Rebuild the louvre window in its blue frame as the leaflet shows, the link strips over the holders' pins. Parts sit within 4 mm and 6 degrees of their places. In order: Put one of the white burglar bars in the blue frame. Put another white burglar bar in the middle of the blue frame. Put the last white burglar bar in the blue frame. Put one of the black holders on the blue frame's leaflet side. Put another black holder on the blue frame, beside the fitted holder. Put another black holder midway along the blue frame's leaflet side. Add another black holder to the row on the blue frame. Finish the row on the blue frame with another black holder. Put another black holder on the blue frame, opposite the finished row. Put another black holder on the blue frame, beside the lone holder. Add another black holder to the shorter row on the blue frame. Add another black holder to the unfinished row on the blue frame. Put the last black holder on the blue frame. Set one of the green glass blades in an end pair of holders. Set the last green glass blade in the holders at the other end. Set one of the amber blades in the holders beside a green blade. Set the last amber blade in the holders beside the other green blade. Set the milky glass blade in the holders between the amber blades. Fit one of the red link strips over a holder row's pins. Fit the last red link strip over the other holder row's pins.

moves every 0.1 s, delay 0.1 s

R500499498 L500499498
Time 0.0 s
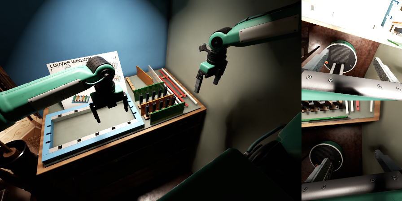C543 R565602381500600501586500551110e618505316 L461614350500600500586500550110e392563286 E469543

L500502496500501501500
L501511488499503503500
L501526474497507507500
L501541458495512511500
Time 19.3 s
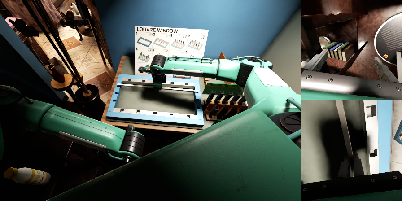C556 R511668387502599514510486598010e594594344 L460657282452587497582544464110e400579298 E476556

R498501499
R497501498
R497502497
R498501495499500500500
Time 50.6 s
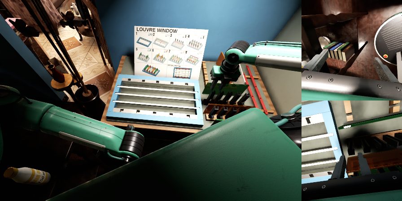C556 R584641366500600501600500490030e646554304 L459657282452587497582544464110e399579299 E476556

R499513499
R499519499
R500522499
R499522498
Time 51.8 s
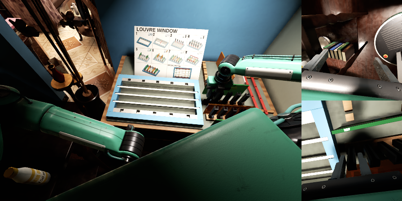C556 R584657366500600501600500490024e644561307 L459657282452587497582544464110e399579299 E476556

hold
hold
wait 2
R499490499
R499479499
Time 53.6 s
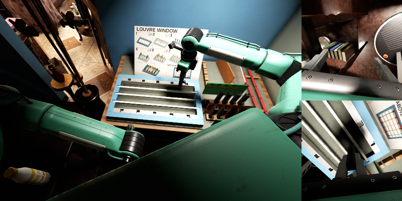C556 R537637382500600500538500592017e617584334 L460657282452587497582544464110e400579299 E476556

R450497515500461500500
R449497515501461500500
R449497515501461500500
R450497515501461500500
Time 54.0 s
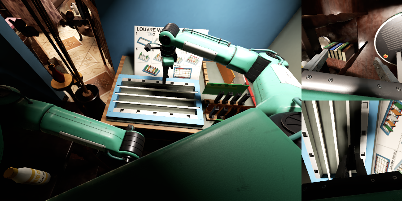C556 R515636389501600500480500598017e596588346 L460657282452587497582544464110e400579298 E476556

R450497515501462500500e452496520
R450497515501462501500e451493518
R450497515500461501500
R450498514500461500500
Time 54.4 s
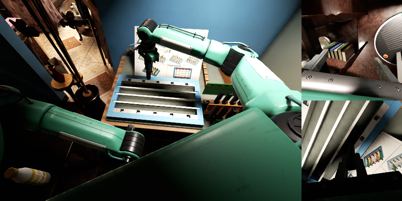C556 R490636397501600500423501564017e575586353 L460657282452587497582544464110e400579298 E476555

R451499514501462500500
R454501514501465501500
R461505512501470501500
R470510508501477500500
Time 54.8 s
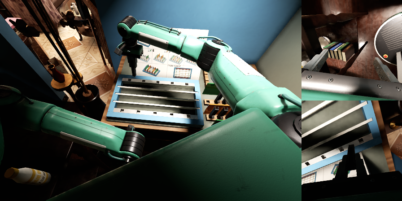C556 R473637403501600500403501524017e554583356 L460657282452587497582544464110e401579298 E476556

R483513504501486500500
R493512502501494501500
R499507500
hold
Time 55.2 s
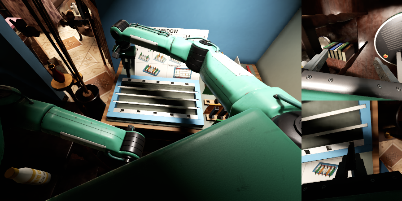C556 R468642405500600501401500511017e548584356 L460657281452587497582544464110e401579298 E476556

R501499498500500500500
R500499498
R500501499
R500508499
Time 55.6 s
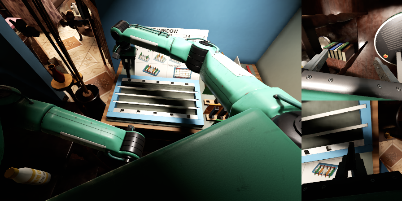C556 R468642405500600501401500511017e548585356 L460657282452588497582544464110e401579298 E476556

R500515498
R500514498
R500510499
R500507499
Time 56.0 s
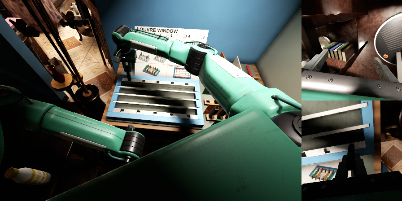C556 R468648405500600501401500511017e547587354 L460657282452587497582544464110e400579298 E476556

R500505498
R500502498500499500500
R500500499
hold
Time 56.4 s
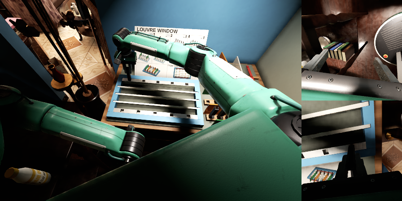C556 R468650405500600501400500510017e547588354 L460657282452587497582544464110e400579298 E476556

hold
R500502498
R500507498
R500508499
R500506499
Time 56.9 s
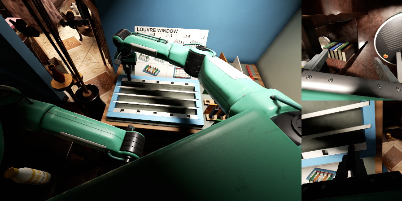C556 R468653405500600501400500510017e546589354 L460657282452587497582544464110e400579298 E476556

hold
R500500498500500500512
hold
hold
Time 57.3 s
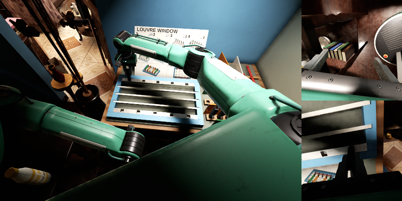C556 R468654405500600500400500510029e546590354 L460657282452587497582544464110e400579298 E476556

R500499499
hold
hold
R500490499
R500481499
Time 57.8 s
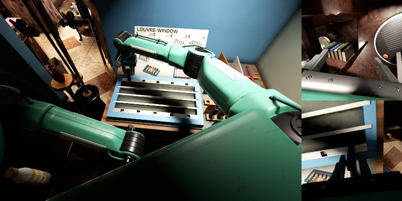C556 R468653405500600500400500510029e546589354 L460657282452587497582544464110e401579298 E476556

R500474499e501486505
R502470498
R508472496
R517479493
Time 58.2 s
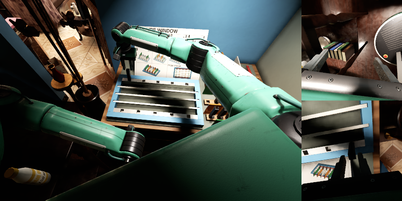C556 R470641404500600501400500510029e550584356 L460657282452588497582544464110e401579298 E476556

R532485489
R545489485
R553494483
R555498482
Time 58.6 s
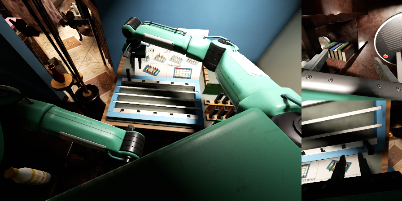C556 R487636399500600501400500510029e570584355 L460657282452588497582544464110e400579298 E476556

R555499481
R555499481
R555500481
R556500481e551491480
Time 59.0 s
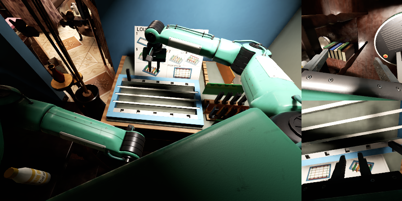C556 R512636391500600501400500510029e595583348 L460657282452587497582544464110e400579298 E476556

R556499481e549488478
R555499481e547488475
R554499481e545488472
R555499482e543484470
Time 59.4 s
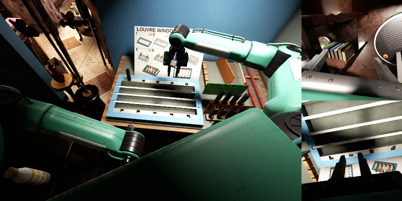C556 R536636383500600501400500510029e617577337 L460657282452587497582544464110e400579298 E476556

R555499481
R555499481
R555499482
R555499482
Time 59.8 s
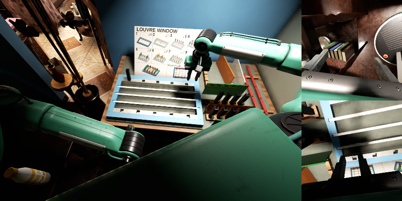C556 R561637376500600501400500510029e635567321 L460657282452587497582544464110e400579299 E476556

R554499481
R553499481
R549500483
R543502486
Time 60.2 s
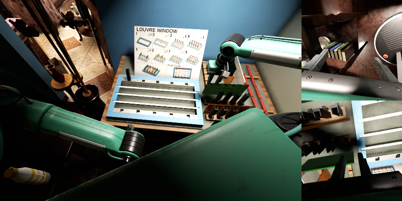C556 R584637368500600501400500510029e646554304 L459657282452587497582544464110e399579299 E476556

R532504489
R522506492
R512508495
R504509497
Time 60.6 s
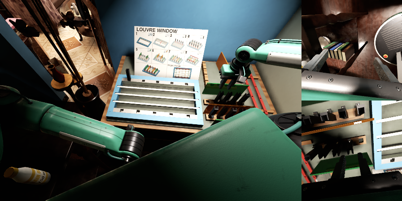C556 R595640365500600500400500510029e648549298 L459657282452587497582544464110e399579299 E476556

R500505498
hold
hold
R499505499
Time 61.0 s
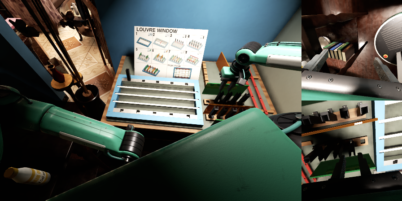C556 R595642365500600500400500510029e648549298 L459657282452587497582544464110e399579299 E476556

R499513500500501500500
R499519499
R499522499
R499522499
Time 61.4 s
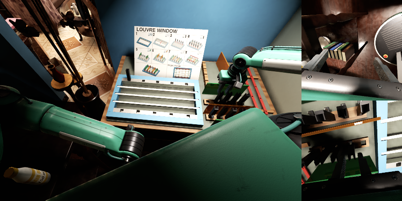C556 R595650365500600500401500510029e647552301 L459657282452587497582544464110e399579299 E476556

R499520499
R500515498
R500510498
hold
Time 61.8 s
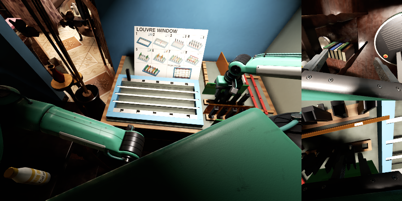C556 R595657365500600500401500510029e646555303 L459657282452587497582544464110e399579299 E476556

R499500499
R499499499500500500471
hold
hold
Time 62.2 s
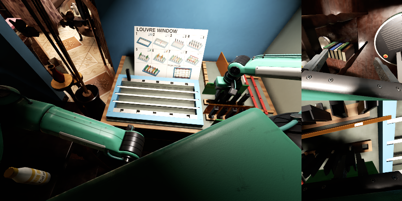C556 R595658365500600500401500510017e646555304 L459657282452587497582544464110e399579299 E476556

hold
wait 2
R500490499
R499480499
R496469500501503500500
